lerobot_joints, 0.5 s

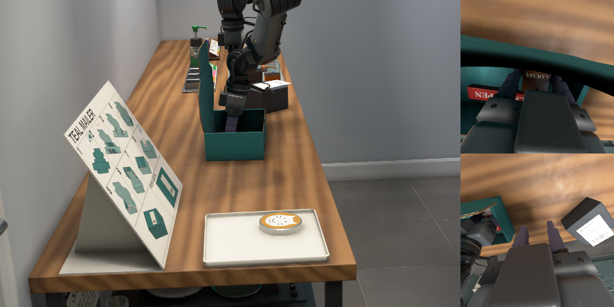R joints -39 31 -20 120 -28 -70 55, 134 -213 163, 0 0 -100, 12 -99 0, 40. L joints -18 -2 -61 66 42 -45 32, 121 -34 22, 21 2 -98, 11 -99 0, 66. Torso joints 738. Base. Camera -267 1850 607, 19 -93 -32, -98 -19 -5
{"right_j1.pos": -39.2, "right_j2.pos": 31.5, "right_j3.pos": -19.9, "right_j4.pos": 120.1, "right_j5.pos": -28.2, "right_j6.pos": -69.6, "right_j7.pos": 55.3, "right_grip.pos": 43, "left_j1.pos": -18.4, "left_j2.pos": -2.2, "left_j3.pos": -61.3, "left_j4.pos": 66.3, "left_j5.pos": 41.8, "left_j6.pos": -45.3, "left_j7.pos": 31.6, "left_grip.pos": 70, "t1.pos": 737.5, "forward.pos": 0.0, "left.pos": 0.0, "turn_left.pos": 0.0}

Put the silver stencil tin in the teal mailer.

{"right_j1.pos": -39.2, "right_j2.pos": 31.5, "right_j3.pos": -20.0, "right_j4.pos": 120.0, "right_j5.pos": -28.1, "right_j6.pos": -69.5, "right_j7.pos": 55.3, "right_grip.pos": 43, "left_j1.pos": -19.6, "left_j2.pos": 3.4, "left_j3.pos": -67.8, "left_j4.pos": 81.9, "left_j5.pos": 54.2, "left_j6.pos": -54.3, "left_j7.pos": 23.1, "left_grip.pos": 70, "t1.pos": 738.1, "forward.pos": 0.0, "left.pos": -0.1, "turn_left.pos": 0.0}
